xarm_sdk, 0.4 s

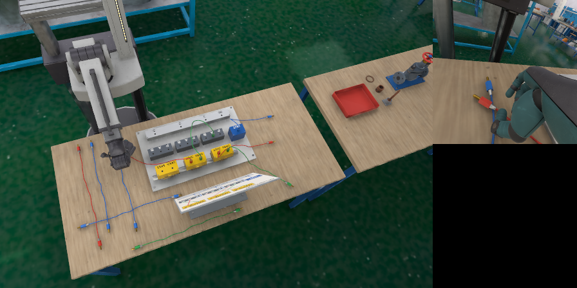R 380 4 831, -21 -25 -95, -82 57 3, 9, tips 18 28 104, 18 68 105, 6 36 86, -9 31 78, -18 32 70. Base. Camera 1105 134 2276, -38 23 -90, 35 93 9
arm.set_servo_cartesian([380.4, 3.7, 830.6, 178.1, -18.6, -124.1])
arm.set_gripper_position(85)
arm.move_thumb(17.8, 27.5, 104.4)
arm.move_index(17.5, 67.7, 105.2)
arm.move_middle(6.2, 36.0, 86.1)
arm.move_ring(-8.5, 31.2, 78.1)
arm.move_little(-18.2, 32.3, 70.1)
base.move(0.0, 0.0, 0.0)

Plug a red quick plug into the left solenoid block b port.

arm.set_servo_cartesian([379.5, 1.7, 825.6, 177.6, -18.7, -124.1])
arm.set_gripper_position(82)
arm.move_thumb(17.0, 26.9, 104.3)
arm.move_index(17.3, 68.1, 105.1)
arm.move_middle(6.2, 36.2, 86.4)
arm.move_ring(-8.6, 31.1, 77.2)
arm.move_little(-17.8, 32.0, 70.2)
base.move(0.0, -0.1, 0.0)
